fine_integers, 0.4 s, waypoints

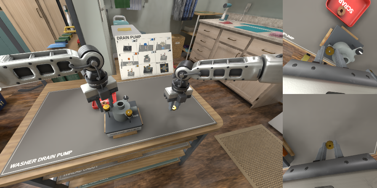R 448 -238 52, 0 0 -100, 7 -100 0, 23. L 445 75 125, 0 0 -100, 43 -90 0, 33. Base. Camera 122 -15 466, 73 -13 -67, -18 -98 0
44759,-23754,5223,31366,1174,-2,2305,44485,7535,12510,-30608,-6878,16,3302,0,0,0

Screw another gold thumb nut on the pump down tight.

44765,-23748,5255,31371,1179,8,9,44471,7531,12549,-24682,-19455,-70,3302,-18,-3,0
